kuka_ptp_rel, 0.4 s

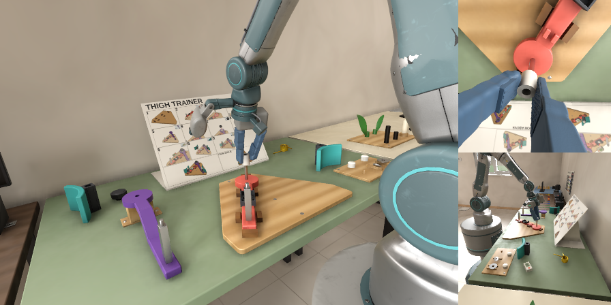R joints -14 11 124 -9 27 25, 505 102 99, 31 0 -95, 5 100 2, 20. Torso joints 20. Base. Camera -128 305 321, 93 -24 -29, -27 -96 -7

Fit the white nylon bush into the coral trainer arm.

PTP_REL {A1 -0.09, A2 1.23, A3 0.77, A4 -0.74, A5 -1.93, A6 0.89}
GRIP(0.0)
